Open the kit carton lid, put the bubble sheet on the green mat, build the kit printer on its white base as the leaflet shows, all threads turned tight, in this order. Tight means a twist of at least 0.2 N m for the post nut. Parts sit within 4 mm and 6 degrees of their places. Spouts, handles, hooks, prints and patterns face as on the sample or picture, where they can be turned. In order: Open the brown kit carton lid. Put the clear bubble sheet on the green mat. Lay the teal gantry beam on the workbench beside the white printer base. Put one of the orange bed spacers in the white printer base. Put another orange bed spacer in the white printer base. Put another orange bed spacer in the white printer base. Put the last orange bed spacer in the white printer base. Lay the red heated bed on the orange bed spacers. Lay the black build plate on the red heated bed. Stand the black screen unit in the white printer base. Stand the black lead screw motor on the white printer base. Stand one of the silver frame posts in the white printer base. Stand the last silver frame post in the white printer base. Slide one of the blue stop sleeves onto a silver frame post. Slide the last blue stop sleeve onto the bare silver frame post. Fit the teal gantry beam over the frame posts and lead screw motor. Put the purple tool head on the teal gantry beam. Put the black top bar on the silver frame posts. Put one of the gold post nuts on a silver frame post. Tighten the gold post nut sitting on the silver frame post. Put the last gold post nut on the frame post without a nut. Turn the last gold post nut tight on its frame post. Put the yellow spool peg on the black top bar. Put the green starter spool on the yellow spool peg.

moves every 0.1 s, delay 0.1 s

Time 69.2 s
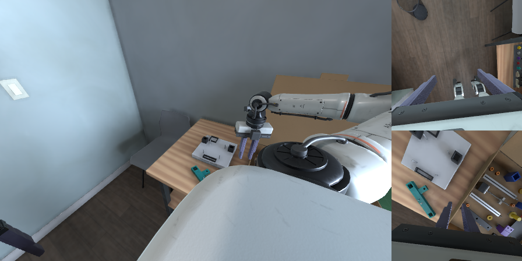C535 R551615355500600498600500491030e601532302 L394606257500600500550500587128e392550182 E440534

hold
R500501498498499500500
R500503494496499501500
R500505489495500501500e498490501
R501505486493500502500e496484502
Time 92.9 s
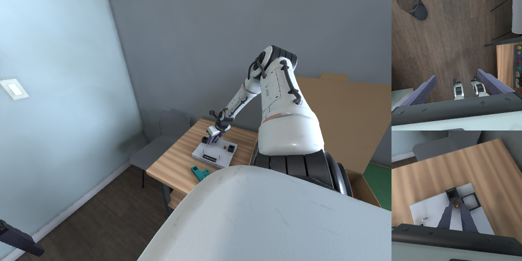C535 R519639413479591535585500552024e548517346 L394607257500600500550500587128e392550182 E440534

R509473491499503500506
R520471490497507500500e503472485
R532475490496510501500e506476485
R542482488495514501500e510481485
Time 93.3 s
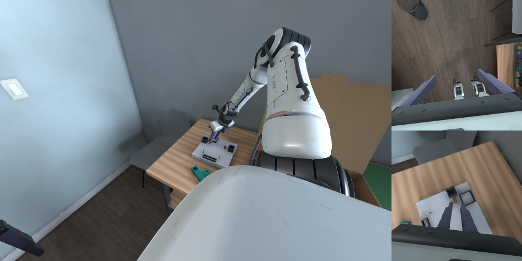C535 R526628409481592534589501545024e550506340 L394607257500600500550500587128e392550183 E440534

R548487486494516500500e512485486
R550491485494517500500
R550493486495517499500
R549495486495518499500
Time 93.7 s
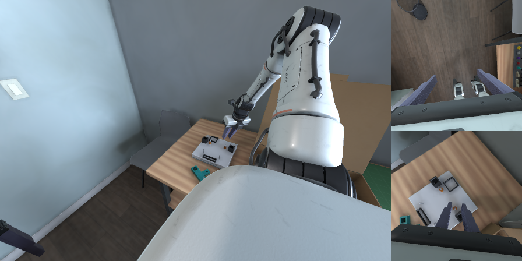C535 R547623403488595530597505522030e556500334 L394607257500600500550500587128e392550182 E440534

R548495487495518499500
R548495487495518499500
R548497486496518499500
R547501486497518499500
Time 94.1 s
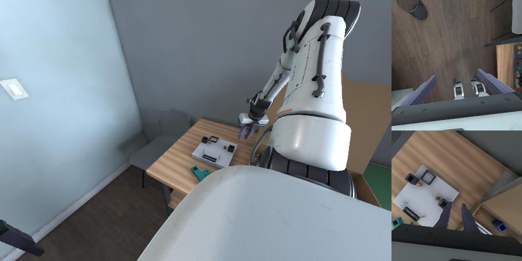C535 R566621397495596526600505497030e558499332 L394607257500600500550500587128e392550182 E440534

R547507487497517498500
R539517489497516498500
R529527491498514498500
R517537495498514498500
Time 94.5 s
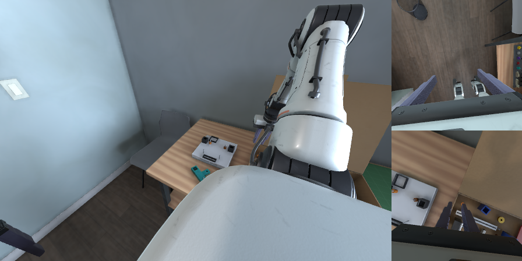C535 R585624391503598522596503471030e561502332 L394607257500600500550500587128e392550183 E440534

R508542498499513498500
R503534499499510498500
R501522499500506499500
R500510500
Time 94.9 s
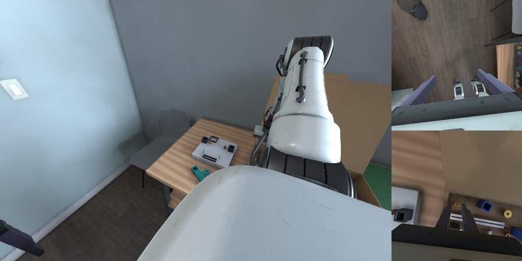C535 R590641390509598518588500453030e560515340 L394607257500600500550500587128e392550182 E440534

R499503500500501500500
hold
hold
R500505500
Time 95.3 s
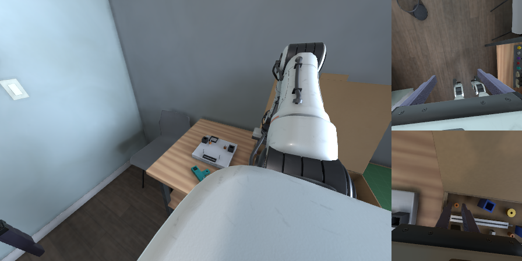C535 R590643390510598518587500451030e560516341 L394607257500600500550500587128e392550182 E440534

R500511500
R500514500
R500513500
R500508500
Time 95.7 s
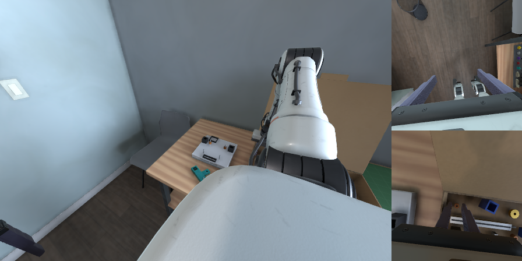C535 R590647390510598518587500451030e561519342 L394607257500600500550500587128e392550182 E440534

hold
hold
R500500500500500500477
hold
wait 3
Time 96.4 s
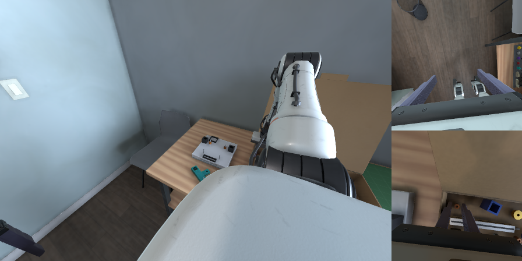C535 R590649390510598518587500451020e561520342 L394607257500600500550500587128e392550182 E440534

hold
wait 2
R500497500
R500491500
R500479500
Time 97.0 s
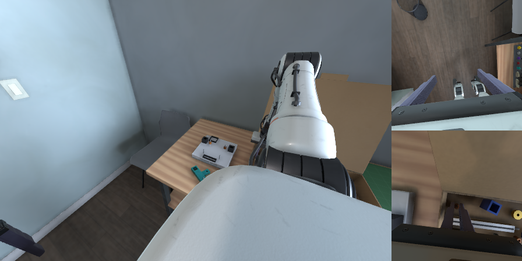C535 R590649390510598518587500451015e561520342 L394607257500600500550500587128e392550182 E440534

R499468500
R497460500
R493458500
R482463500
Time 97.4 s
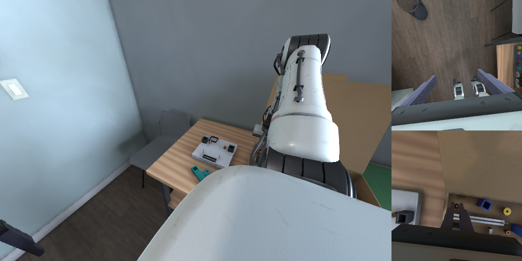C535 R589636390510598519587500451015e558510339 L394607257500600500550500587128e392550182 E440534

R470472500
R460482500e466481498
R453490501
R450497501500499500500
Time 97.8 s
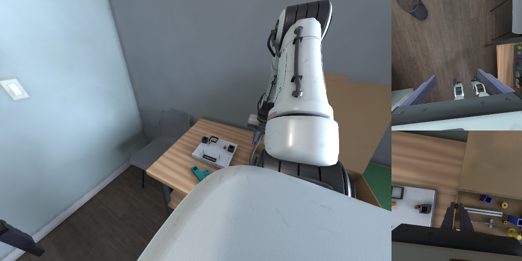C535 R575622390510598518587500451015e543497336 L394607257500600500550500587128e392550183 E440534

R449501501
R449502501
R449502500
R449502500
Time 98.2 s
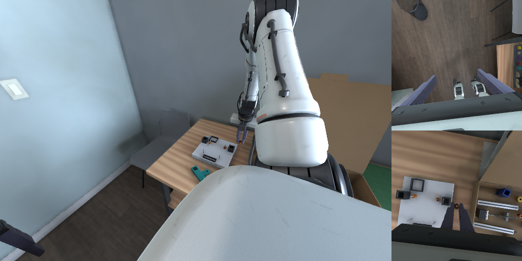C535 R552622390511598518588500452015e527496336 L394607257500600500550500587128e392550182 E440534

R450502501
R450503501e482500497
R450504501e496500499
R450505502e497503501
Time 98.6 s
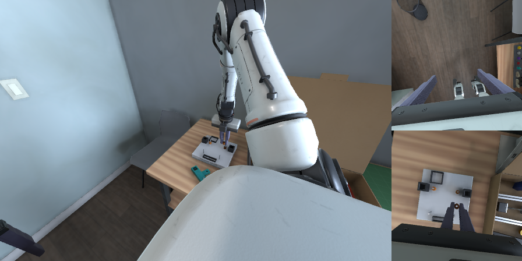C535 R532623390511598518588499452015e517496335 L394607257500600500550500587128e392550182 E440534

R452508501e492507504
R459512501e489511506
R470515501e489513507
R483514500e494511506
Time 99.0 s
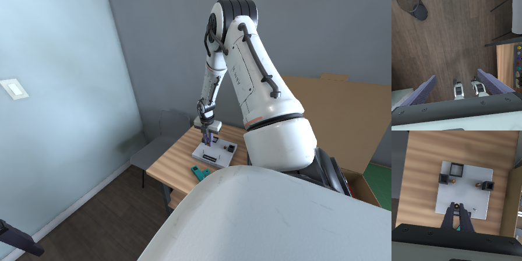C535 R511627391511598518588499452015e513499337 L394606257500600500550500587128e392550183 E440534

R493511500e499508505
hold
R500501500
hold
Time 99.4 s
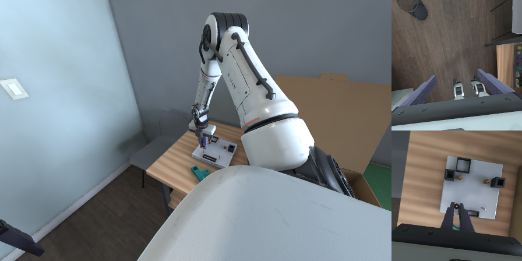C535 R507631391510598518588500452015e511503339 L394606257500600500550500587128e392550182 E440534

hold
R500501500
R500503500
R500505500
R500506500e504504504
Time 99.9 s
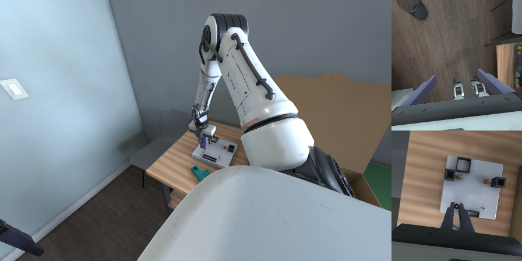C535 R507632391510598518588500452015e511503339 L394606257500600500550500587128e392550182 E440534

R500506500
R500505501
R500505500
R500505500
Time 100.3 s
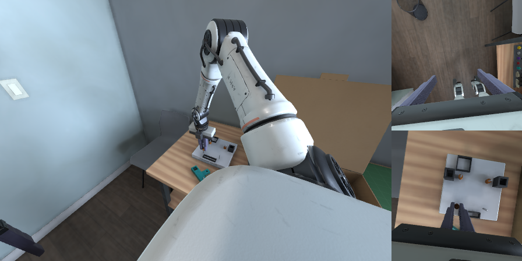C535 R507635391510598518588500452015e511505340 L394606257500600500550500587128e392550182 E440534

R500506500
R500506500e503505504
R500506499
R500505500
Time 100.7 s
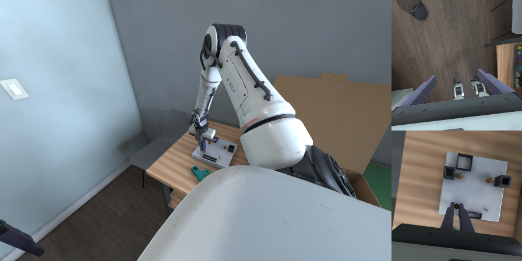C535 R507638391510598518588500452015e512507342 L394607257500600500550500587128e392550182 E440534

R500505500
R500506500
R500506500e503505503
R500505500
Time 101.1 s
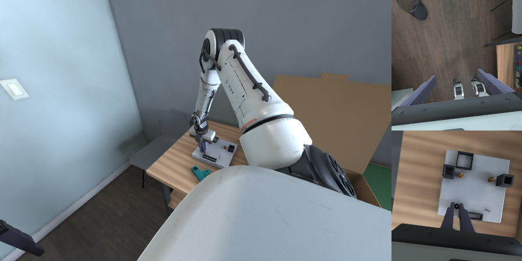C535 R507640391510598518588500452015e511509343 L394607257500600500550500587128e392550182 E440534

R500504500
R500503500
hold
hold
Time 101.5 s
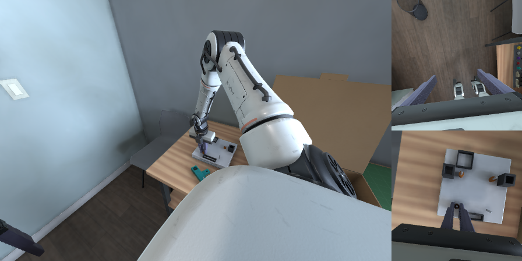C535 R507641391510598519588500452015e512510343 L394606257500600500550500587128e392550183 E440534

R500501500499500500510
R500500500499500500509e505500501
R500499500500500500500e504499501
Re502499500
hold
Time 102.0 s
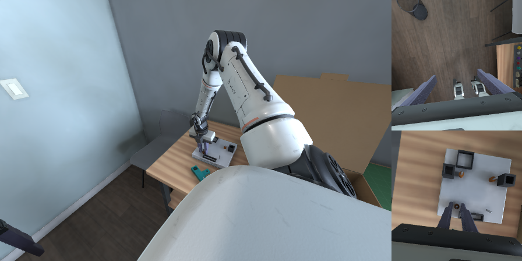C535 R507641391510598518588500452024e513510344 L394606257500600500550500587128e392550182 E440534

hold
R500500500
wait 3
R500497500
R500492500e507494499
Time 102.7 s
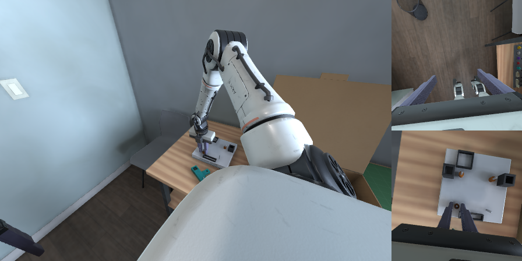C535 R507641391510598518588500452024e513510344 L394606257500600500550500587128e392550182 E440534

R500481500e515487496
R503472499500501500506e523481493
R515472494500504500500e531480492
R528478490499507500500e536482491
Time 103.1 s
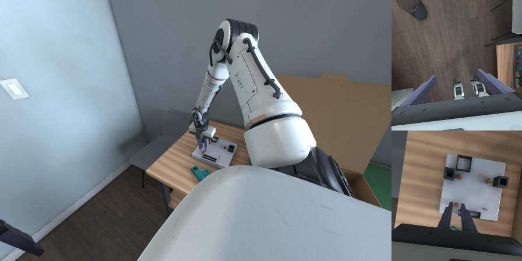C535 R508631391510598518587500451024e523502341 L394607257500600500550500587128e392550182 E440534

R539486486499508501500e536485490
R546490483499510501500e530485488
R548493482499511500500e524487487
R548495483500511500500e521489488
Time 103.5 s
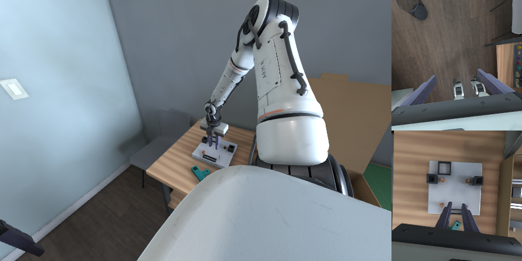C535 R523626385511598516581501441030e535497337 L394607257500600500550500587128e392550182 E440534

R548497482499512500500e520491489
R549498482499512499500e520493489
R549499483499512499500e520495489
R548499482499513500500e520496489
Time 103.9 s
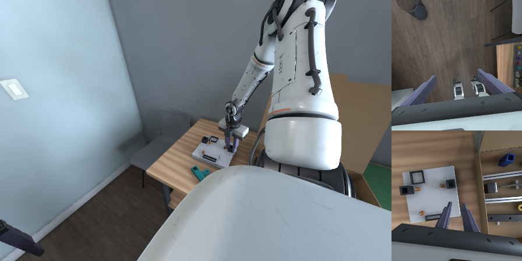C535 R545624377513598513569501428030e545493331 L394607257500600500550500587128e392550182 E440534

R548499482500513500500e520497489
R549500483500513499500e520499490
R549502483499513499500e521501491
R549503482499513499500e520503491
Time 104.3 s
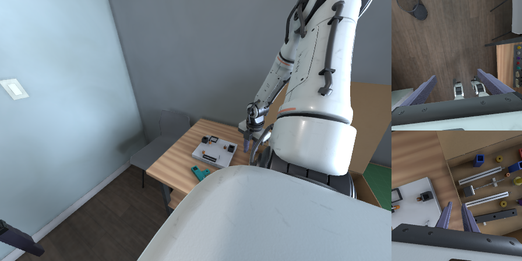C535 R569624368515598510551501414030e558492325 L394606257500600500550500587128e392550182 E440534

R548503482500512499500e518503492
R548503483500512499500e519505492
R549505483500513498500e521507492
R548507482500512498500e522509492
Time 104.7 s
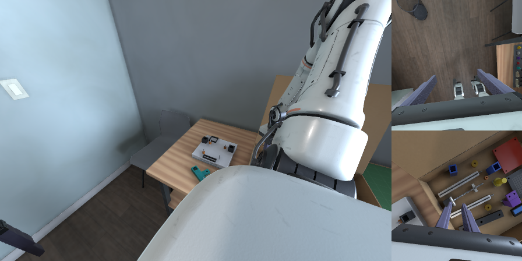C535 R588625361516598507536500407030e565493322 L394606257500600500550500587128e392550182 E440534

R548508482500512499500e521511493
R547510483500512499500e521514493
R546514484500511498500
R544518484500510498500
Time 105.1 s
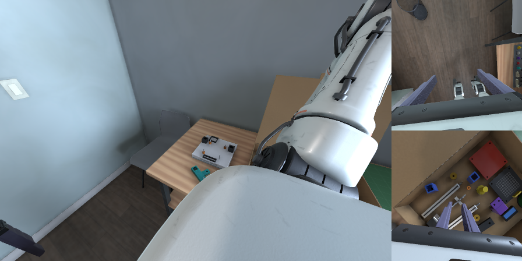C535 R612630352519598503515500401030e578501317 L394607257500600500550500587128e392550182 E440534

R535522487500509499500
R525524491500507499500
R514520496500504498500
R506513499500503499500
